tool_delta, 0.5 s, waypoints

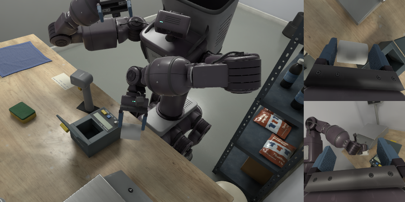R -84 350 818, 20 7 -98, -96 23 -18, 94. L 12 633 545, -4 77 -64, -100 1 7, 71. Camera 807, 9 68 73, 99 -13 0

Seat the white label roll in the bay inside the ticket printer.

R500500500 L502579479470500535490
